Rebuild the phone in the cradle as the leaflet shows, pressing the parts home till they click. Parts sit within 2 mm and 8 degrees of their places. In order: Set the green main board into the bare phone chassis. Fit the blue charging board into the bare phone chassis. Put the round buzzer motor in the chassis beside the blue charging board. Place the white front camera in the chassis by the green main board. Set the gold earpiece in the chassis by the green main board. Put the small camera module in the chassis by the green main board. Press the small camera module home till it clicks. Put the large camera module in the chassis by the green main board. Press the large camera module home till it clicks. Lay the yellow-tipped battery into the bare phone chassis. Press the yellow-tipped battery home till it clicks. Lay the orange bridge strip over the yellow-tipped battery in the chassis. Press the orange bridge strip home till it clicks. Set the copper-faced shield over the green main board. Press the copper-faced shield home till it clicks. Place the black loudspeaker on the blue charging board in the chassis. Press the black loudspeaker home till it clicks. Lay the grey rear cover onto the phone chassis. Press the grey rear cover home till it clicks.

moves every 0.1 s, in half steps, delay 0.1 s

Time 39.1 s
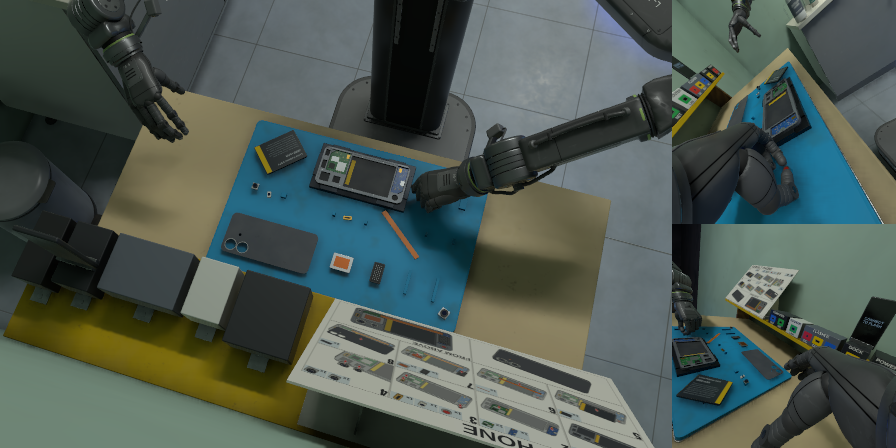C571 R425730387548587486518475405081t513490603i518589604m503590605r489590602l476588586e407708487 L536761359500600500600500498000t515470591i515451592m505463563r492466555l482467550e622683374

Lt500502500i500501500
Lt500500498i500502498m500500498r500500499l500500499
Lt500499498m500500497r500500497l500500498
Lt500497499i500503499
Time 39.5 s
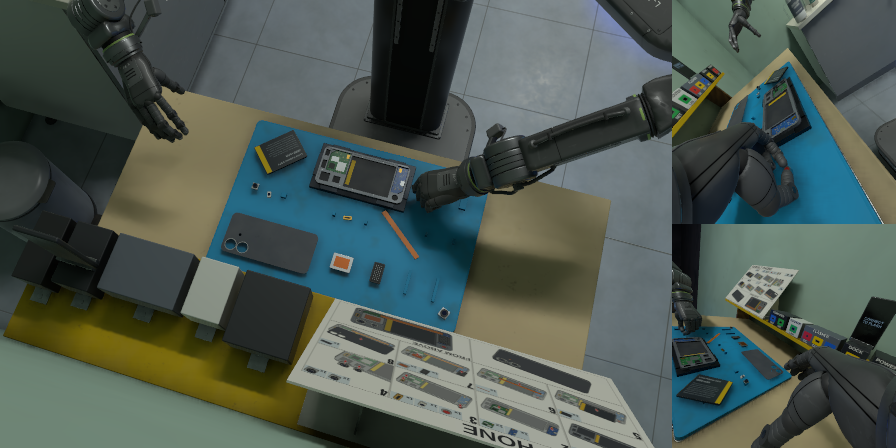C571 R425730387548587486517475405081t513490603i518589604m503590605r489590602l476588586e407708487 L535761359500600500600500498000t515471590i515453591m505463562r492466555l482467550e622683374

L500492503m500500497l501500498
L500482503r499500498l501499498
L499468502m500500498
L494460501l500499499
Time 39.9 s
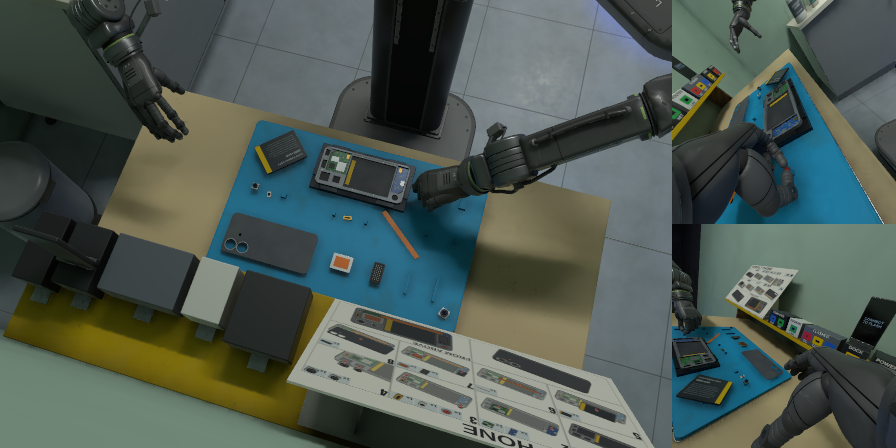C571 R425730387548587486518475405081t513490603i518589604m503590605r489590602l476588586e407708487 L535760359500600500600500498000t514471591i515453592m505463559r492466552l482467547e622682374

L464460498
L431468496
L410486494e418486453
L408502494e414492455
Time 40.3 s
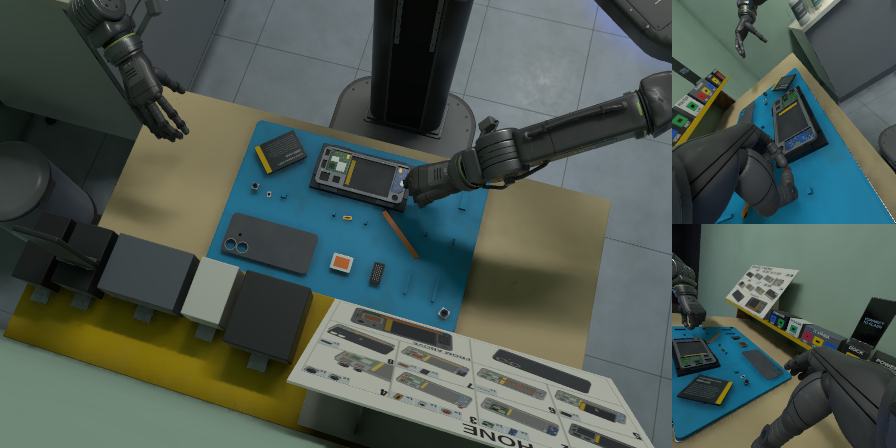C571 R425730387548587486518475405081t513490603i518589604m503590605r489590602l476588586e407708487 L529754358500600500600500498000t514471591i515453592m505463558r491466551l482466547e620680372

L434516496e430500467
L461522499
L484520501
L496514502
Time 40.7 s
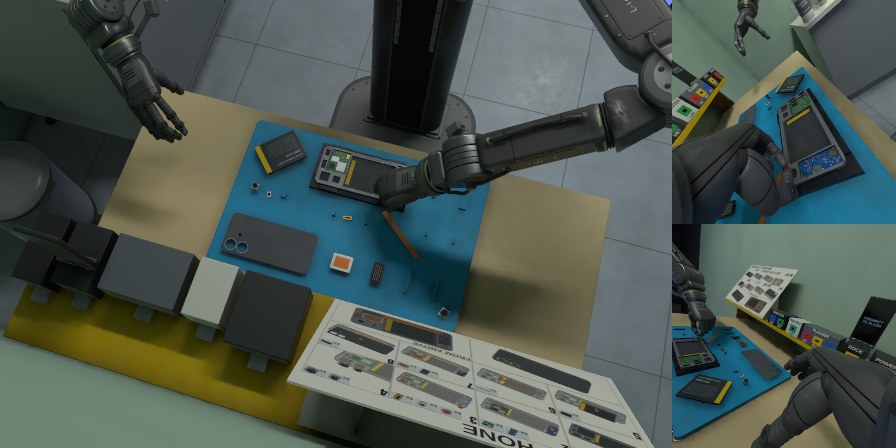C571 R425730387548587486517475405081t513490603i518589604m503590605r489590602l476588586e407708487 L518756357500600500600500498000t514471591i515453592m505463558r491466551l482466547e607679366

L502508501
hold
hold
hold
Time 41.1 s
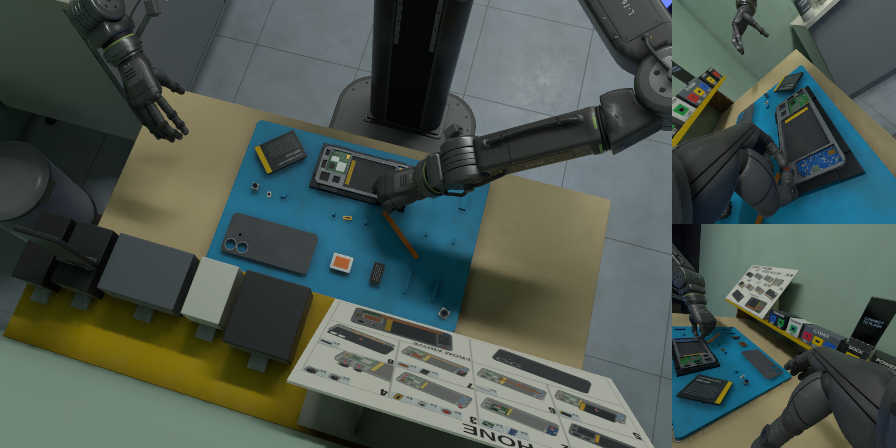C571 R425730387548587486517475405081t513490603i518589604m503590605r489590602l476588586e407708487 L517758357500600500600500498000t514471591i515453592m505463558r491466551l482466547e606680365

hold
L502500501503500500500
L503502500506500502500
L503504500509500501500
L503506500
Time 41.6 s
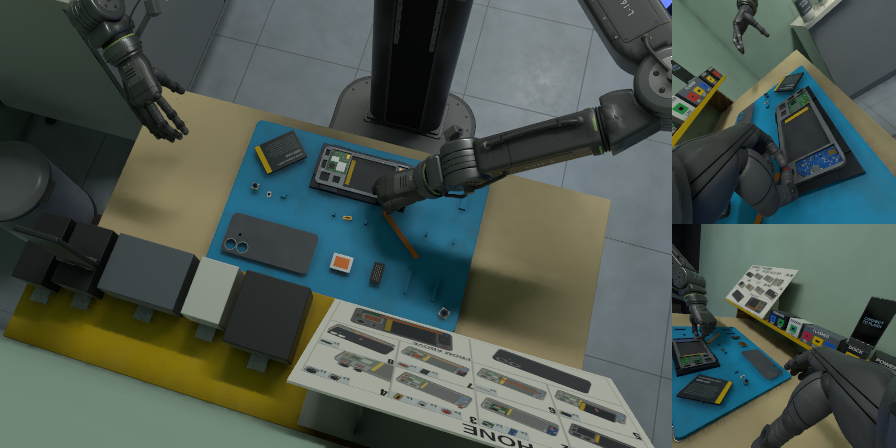C571 R425730387548587486517475405081t513490603i518589604m503590605r489590602l476588586e407708487 L517758357500600502600500498000t514471591i515453592m505463558r491466551l482466547e606681365

L502508501504500501500
L502508501
hold
hold
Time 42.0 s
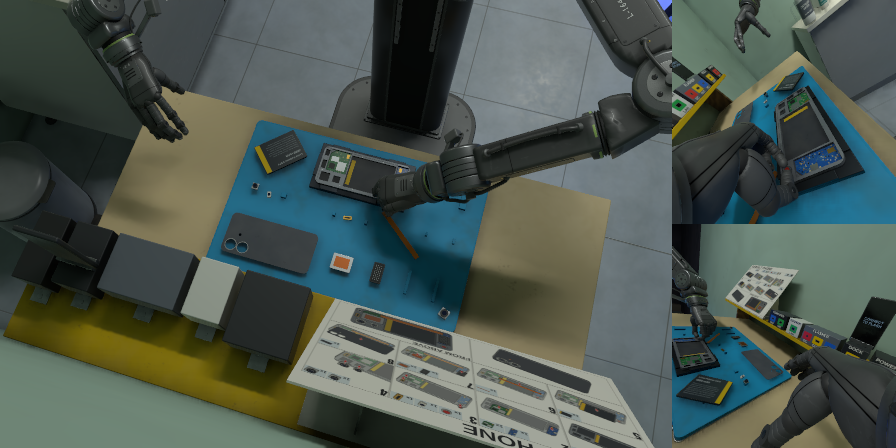C571 R425730387548587486518475405081t513490603i518589604m503590605r489590602l476588586e407708487 L517759357499600505600501498000t514470591i515453592m505463558r491466551l482466547e606683365

L503500502
hold
hold
Lt500499499i500502499
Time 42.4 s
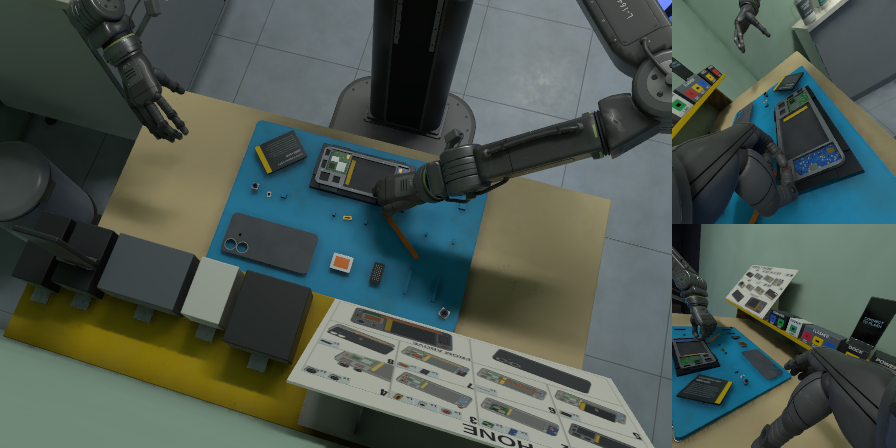C571 R425730387548587486517475405081t513490603i518589604m503590605r489590602l476588586e407708487 L517759357499600505600501498000t514470591i515453592m505463558r491466551l482466547e606683365

Lt500501500i500501500
Li500499500
Lt500502500i500498500
Lt500503501i499497500
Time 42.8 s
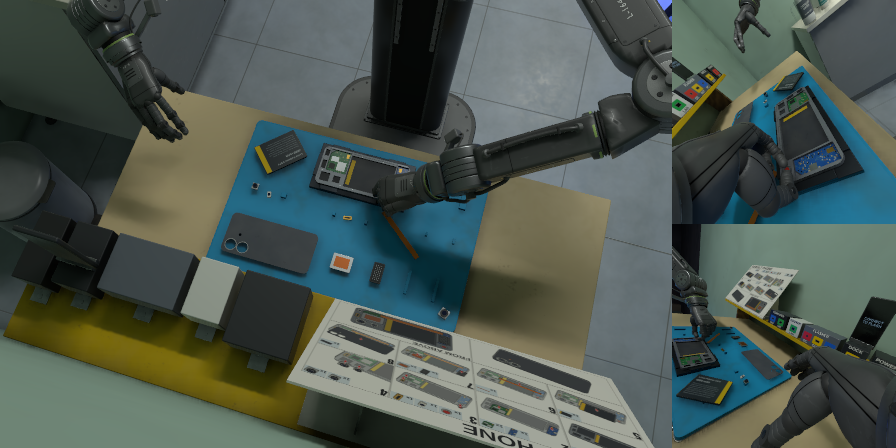C571 R425730387548587486517475405081t513490603i518589604m503590605r489590602l476588586e407708487 L517759357499600505600501498000t514471590i515453592m505463558r491466551l482466547e606683365

Lt500504501i499497500
hold
Lt500504501i500499500
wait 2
L502494501
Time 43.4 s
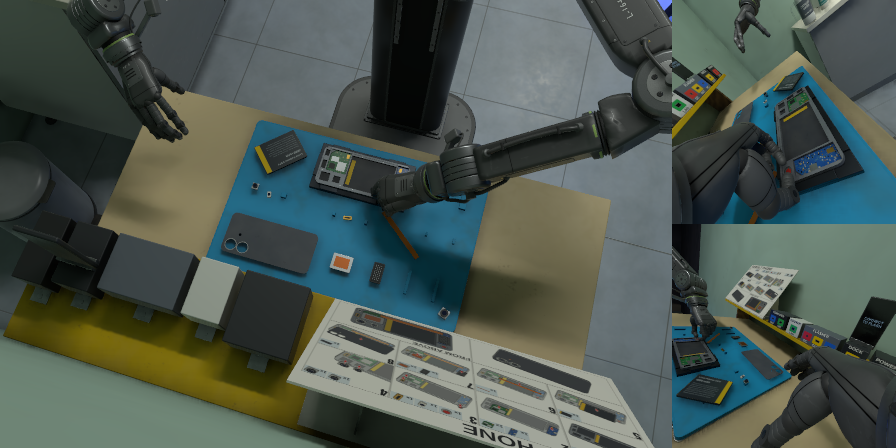C571 R425730387548587486517475405081t513490603i518589604m503590605r489590602l476588586e407708487 L517759357499600505600501498005t514474591i515449592m505463558r491466551l482466547e606683365

L502484501
L502480501t500502500
L503484502t500498500i500499500m500500502r500500502l500500501
Lt500498499m500500503l500501502
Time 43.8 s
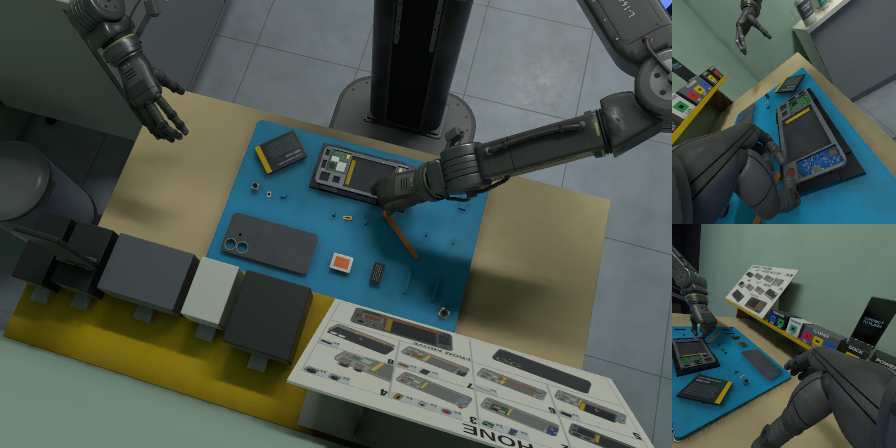C571 R425730387548587486518475405081t513490603i518589604m503590605r489590602l476588586e407708487 L517757357499600505600501498007t514476591i515449592m505463558r491466551l482466547e607682365

Lt500497499m500500504r500501502
Li500500499r500500502l501501502
Lt500499500l500500501
Lr500500502l500500501
Ri499500500m500494500r500499500 Ll500500501
Ri497500500m500472495r500483501l501493503
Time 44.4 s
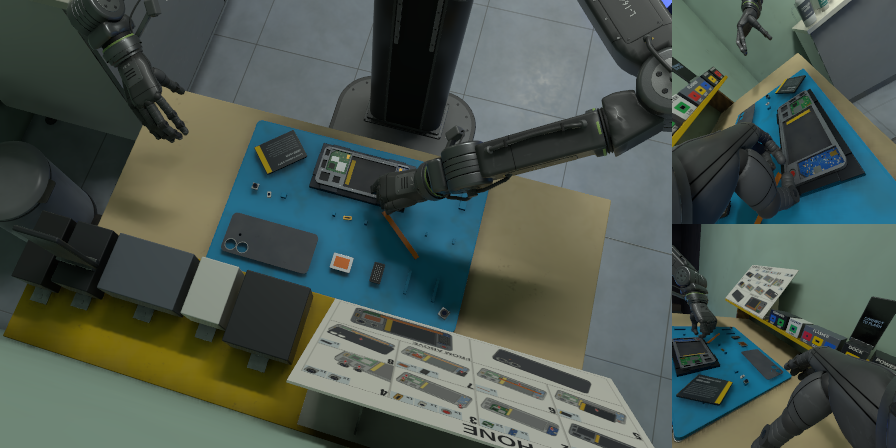C571 R425730387548587486518475405081t513490603i518589604m503590605r489590602l476588586e407708487 L518757357499600505600501498005t514473591i515448591m505463562r491466555l482467549e607682366

Ri496500500m501453477r501456489l503469505
Ri496500500m502455463r502446464l506449489
Rm502474466r502462455l505453465
Rr501485464l503475460
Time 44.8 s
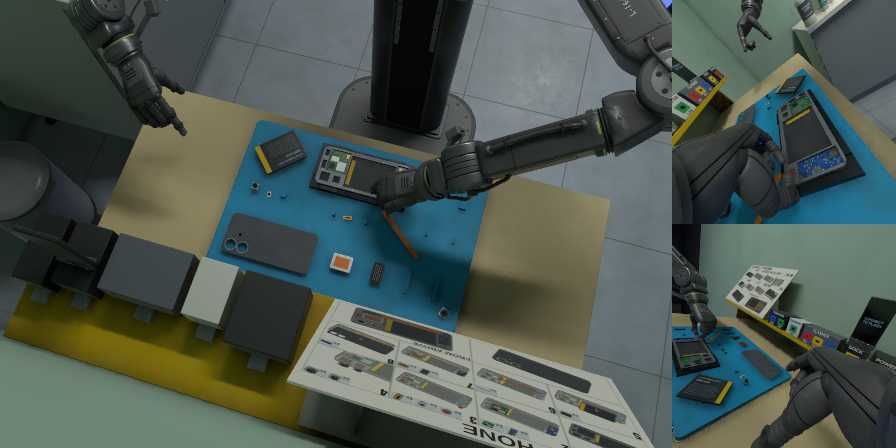C571 R425730387548587486517475405062t513490603i514589604m505540578r491539582l479546586e407708487 L518757357499600505600501498005t514473591i515448591m505463562r491466555l482467550e607682366

Rm500498492l501494475
Rm500499495r500500496l500501491
R504500501t500502501i500497501m500500496r500501498l501500497 L502496501
R516506492504502505500t500508501i500492499 L502480501
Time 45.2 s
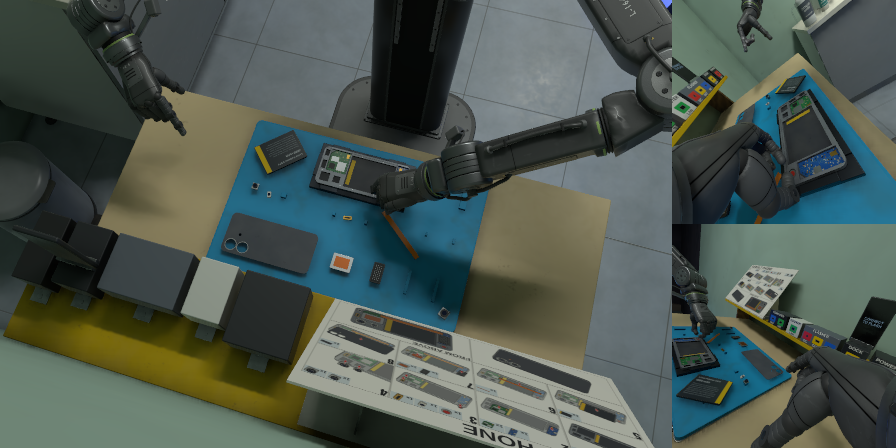C571 R425730387548587486517475405060t513489603i513588604m505536564r491533557l482532552e407708487 L518757357499600505600501498005t514473591i515448591m505463562r491466555l482467550e607682366

R533512479506506512500t500511498i500488493 L504460501500498500500
R546518467510508517500t500512494i500488489 L518438499502494504500
R554522463510510520500i500490487e473428458 L538426493502488507500e552470528
R557526462510510520500i500490492e482472450 L572432483504476515500e591482549
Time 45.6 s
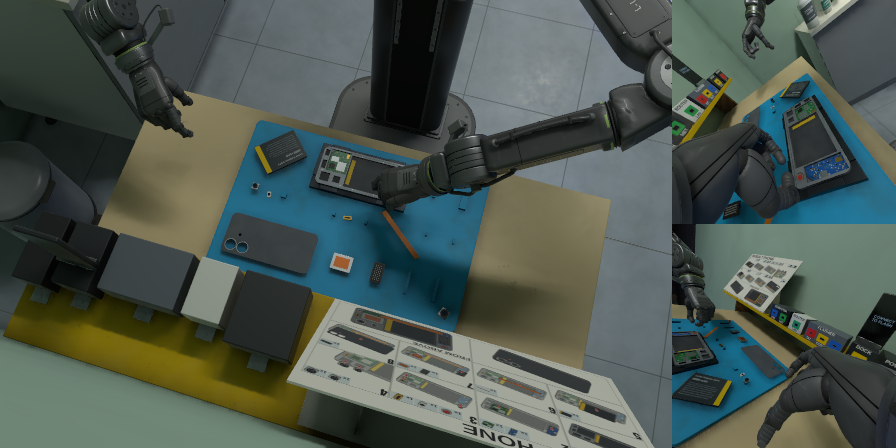C571 R430733383542590489516480403039t513503602i513573597m505537562r491534555l482532550e405703485 L518750357498600505600502500005t514473591i515448591m505463562r491466555l482467550e609680367

R560526462509512521500i501490496 L604446477507464520500e617498573
R562526459510512524500t498495491i501490499 L627458472511456525500e637520597
R564526453510512524500t499500487i502488500 L638464470514454528500
R563526452510512524500t500507490i501493500 L640466468516454526500
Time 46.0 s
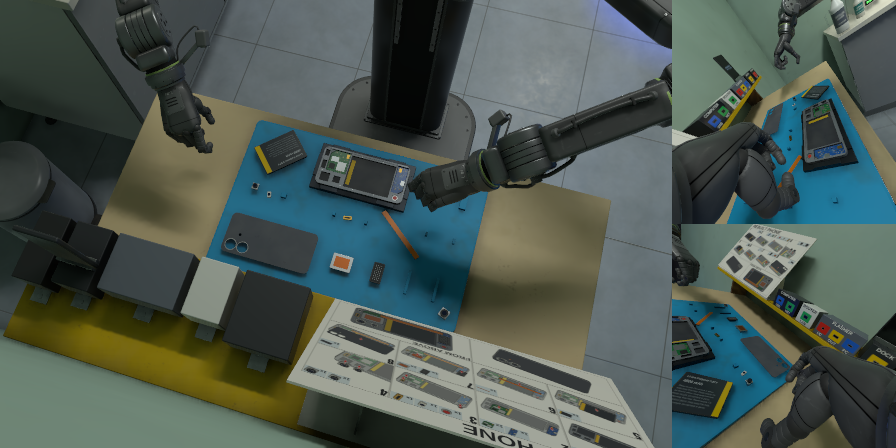C571 R439738376530595492512488401031t513505598i514561591m505537562r491534555l482532550e403703476 L534741353485599508597513520005t514473591i515448591m505463562r491466555l482467550e626678377

R563528452510512524500t501511494i501495500 L640468468518454526500
R560528455510514524500t501511497i500497500 L638468467520454524500
R560528455507514525500t501511499e534560403 L637468469522454524500
R560526455507514525500t501509500e528536404 L631468469523456522500
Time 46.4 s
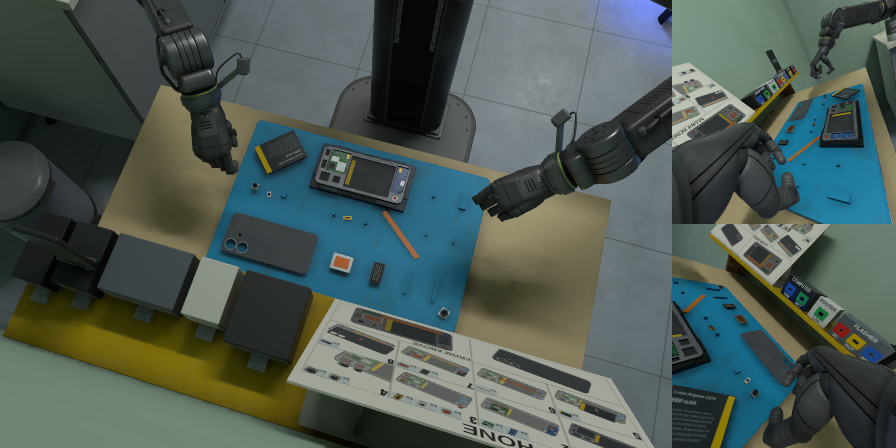C571 R449743368517599496506495400016t514517591i515554592m505537562r491534555l482532550e408717462 L557735347468594511585523547005t514473591i515448591m505463562r491466555l482467550e644683398

R559528456507512525500e525516404 L622470472523460522500
R552534463505510521500t500500499i501495498m500500499r500500499l500500499e522504419 L599474476520468517500
R540546472504508515500t500498500i500499500m500500501r500499500l500501500e518500441 L575482483515478513500
R525552483503504510500t500502500m500500501e510498465 L543490492510486507500
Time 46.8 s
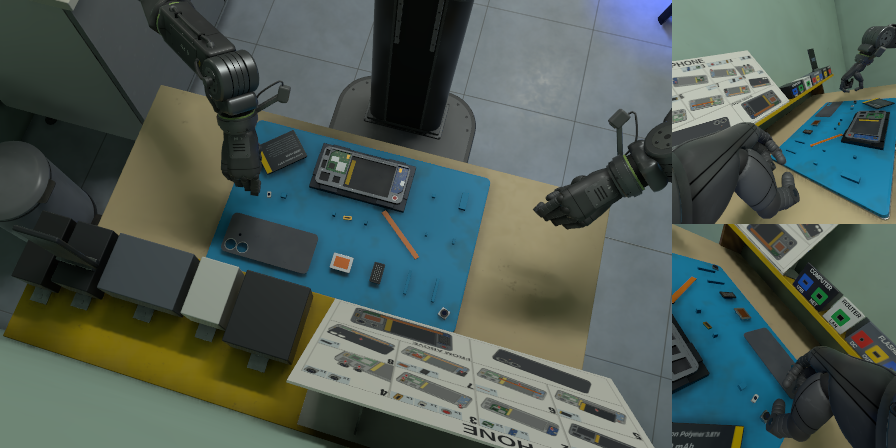C571 R458748361503600499500499400008t514523590i515551591m505537562r491534555l482532550e412721446 L576731343454588514570525567005t514473591i515448591m505463562r491466555l482467550e651686412

R511554491501502506500i499502501m500500501r500500501e507502483
R504550498t500502500i500499500
R500544503t500506497i501493497m500500498r500501498l500500498
R500530503t500501500i500501500m500500499r500500499l500499500
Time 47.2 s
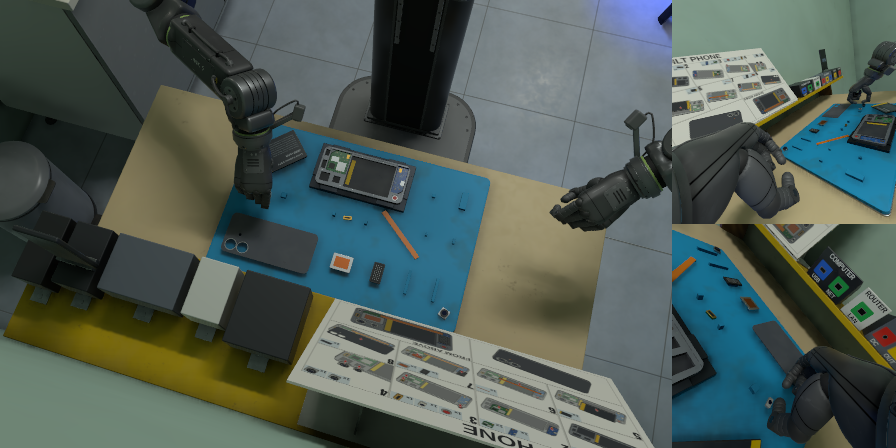C571 R460757359500600500498500400007t514525591i515552591m505536563r492534556l482533550e414721442 L580730342452586515566525571005t514473591i515448591m505463562r491466555l482467550e652686415

R500518503t500501500r501500500 L499498502
R499510502m500500501r500500501
hold
hold
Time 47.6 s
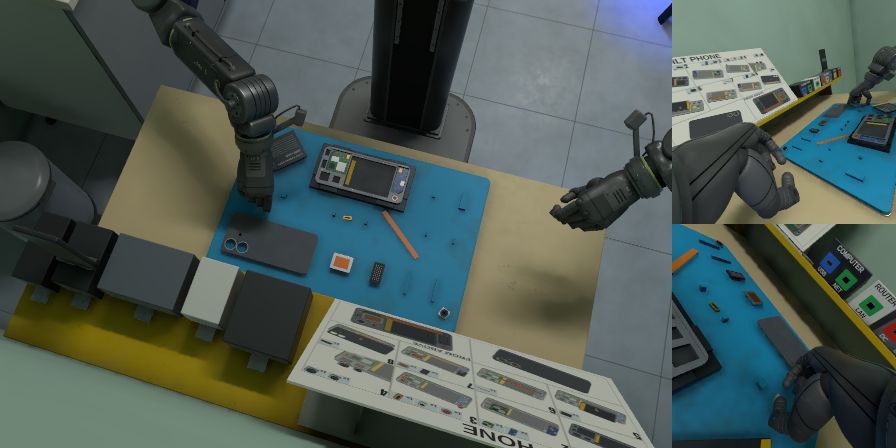C571 R460760359500600500498500400005t514526590i515553591m505536562r492534555l482532550e415723443 L580730342452586515566525571005t514473591i515448591m505463562r491466555l482467550e652686415

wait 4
R498498503 L498498503
hold
hold
L498498503
hold
hold
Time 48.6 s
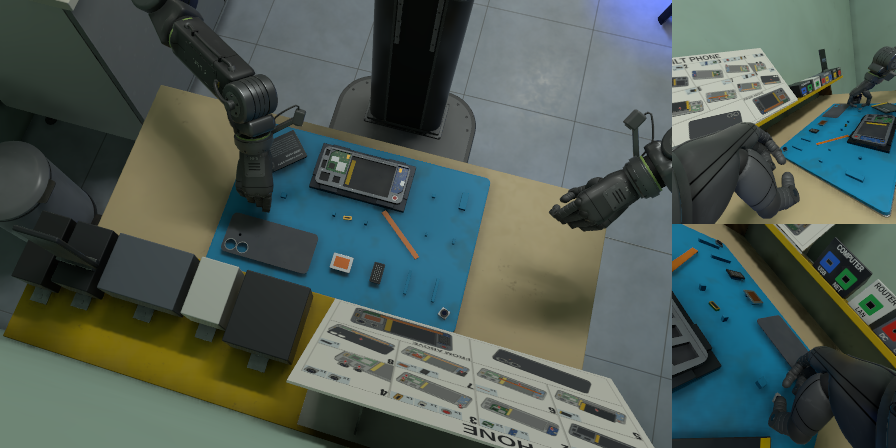C571 R460760360500600500498500400006t514526590i515553592m505536562r492534555l482532550e414723443 L580730342452586515566525571005t514473591i515448591m505463562r491466555l482467550e652686415

hold
hold
hold
R498508503
R498516503500502500500
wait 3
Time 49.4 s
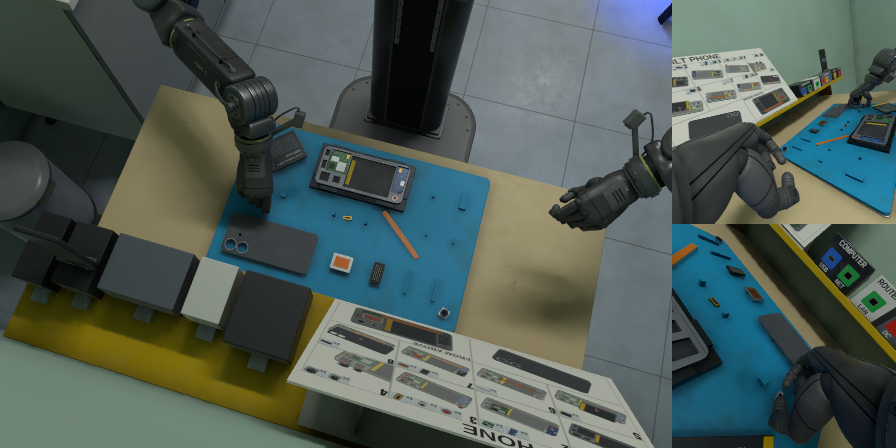C571 R460762360500600500498500400006t514526590i515553592m505536562r492534555l482532550e415724444 L580730342452586515566525571005t514473591i515448591m505463562r491466555l482467550e652686415

hold
Rt500504500i500497500
Rt500506500i500495500
hold
R498500503i500495500
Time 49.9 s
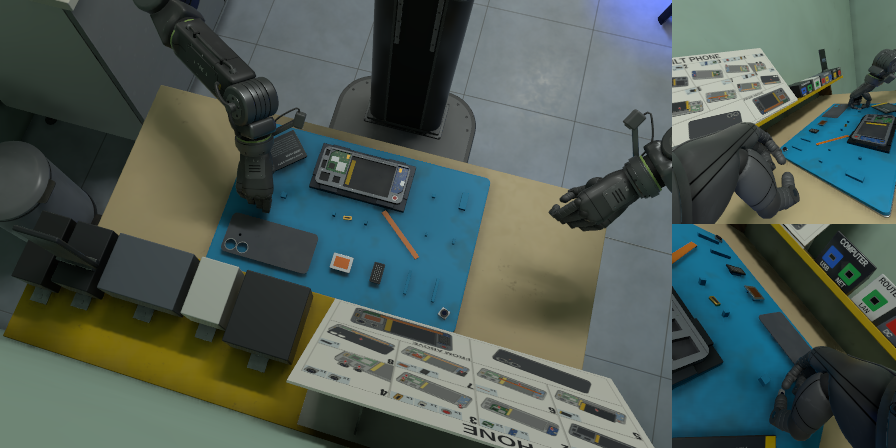C571 R460763360500600500497500400001t514530590i515550592m505536562r492534555l482532550e415724444 L580730342452586515566525571005t514473591i515448591m505463562r491466555l482467550e652686415

Rt500500499i500498499
Rt501501498i501497498m500500498r500500498l500501498
R499500502m500500497l501500498
R499492502t501503499i501497499r500500497
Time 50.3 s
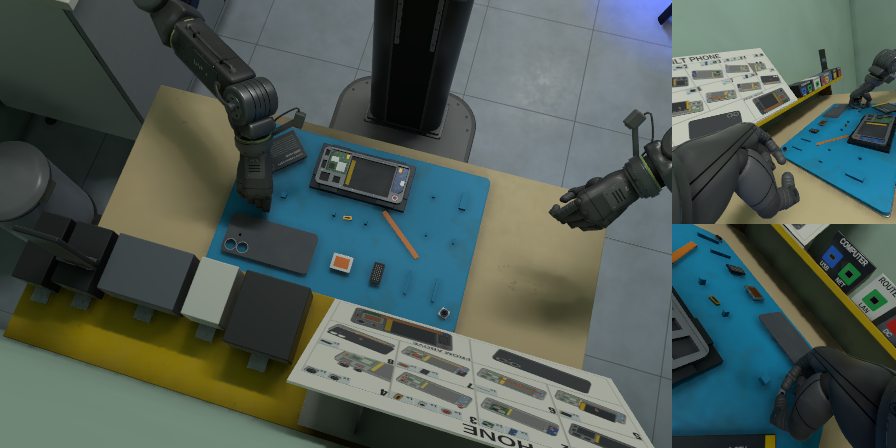C571 R460763360500600500497500400001t514529590i515549592m505536561r492534555l482533549e415724444 L580730342452586515566525571005t514473591i515448591m505463562r491466555l482467550e652686415

R500480503i500497499m500500497l501500498
R500462503
R507448508500502500500e488472486
R531446525500508500500r500501499l500501499e488462476
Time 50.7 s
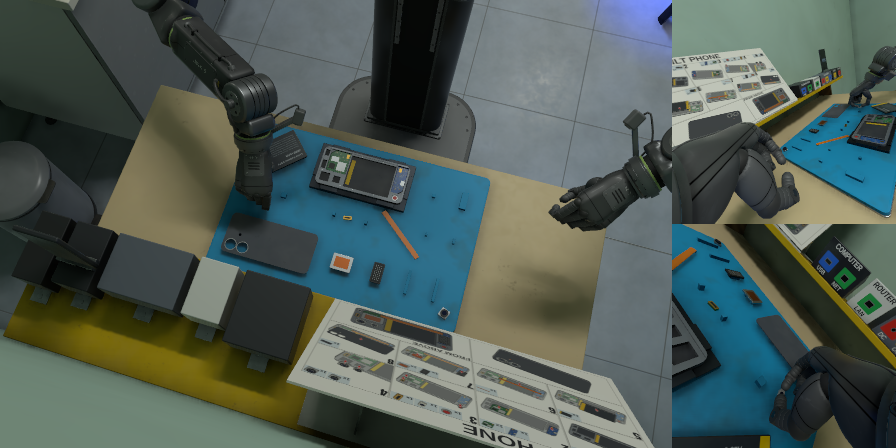C571 R460759360500600500497500400001t515529591i515549592m505536558r492534552l483533547e414723443 L580730342452586515566525571005t514473591i515448591m505463562r491466555l482467550e652686415

R563456546500516500500e490454463
R587472561500522500500e488422439
R598484566501524498500e492372405
R596496568501526498500e513326373
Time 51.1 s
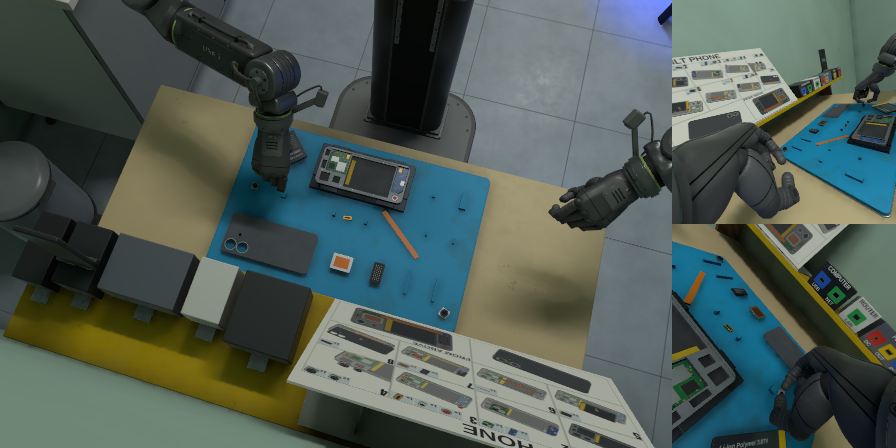C571 R470752367500600500489500401001t515529591i515549592m505536558r492535551l482534546e412716438 L580730342452586515566525571005t514473591i515448591m505463562r491466555l482467550e652686415

R588506569501526498500e549300355
R570514563502524501500e580318363
R543524546502518501500e579372399
R520526527502512501500e559434439
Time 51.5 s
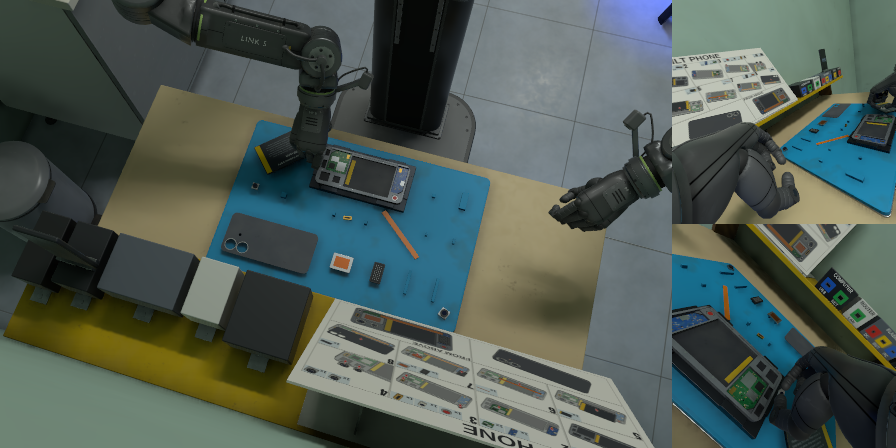C571 R485754377501600499476500403001t515529591i515549592m505536558r492535551l482534546e418688417 L580730342452586515566525571005t514473591i515448591m505463562r491466555l482467550e652686415

R508524513502506501500e535468466
R501514506e521482481
hold
hold
